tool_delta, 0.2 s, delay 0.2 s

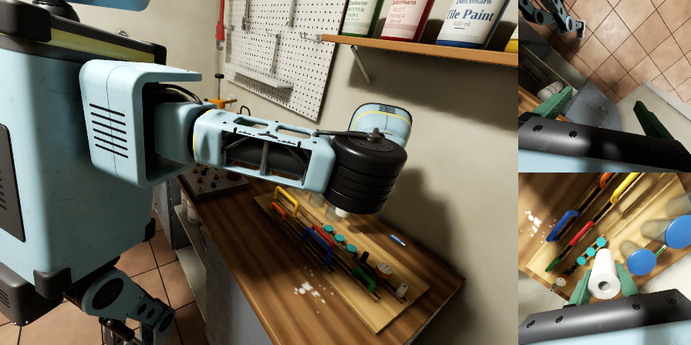R 309 360 572, 1 100 0, -3 0 100, 41. L -689 337 914, 1 100 0, -91 1 42, 110. Base. Camera 538, 6 50 86, 99 -12 0

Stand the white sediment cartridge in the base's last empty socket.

R583581480500501500485 L500500500 B500500500
